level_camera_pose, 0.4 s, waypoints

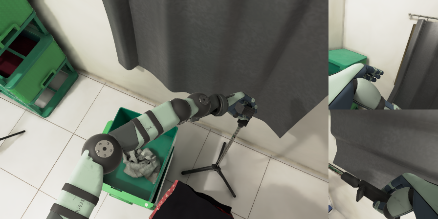R 205 863 326, 70 58 -42, 46 8 88, 10, tips 12 28 103, 14 50 105, 4 50 104, -11 49 102. L -697 427 164, 87 45 22, 22 6 -97, 81, tips 13 10 103, 18 -89 104, 3 -89 105, -11 -90 102. Camera 1804, -6 92 38, 100 6 0
R551716332570558458546508588010t500500500i500500500m500500500r500500500 L326607291587545522522506403081t500500500i500500500m500500500r500500500

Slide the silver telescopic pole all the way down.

R550715333570558458546509588018t501494500i499506500m500507500r500507500
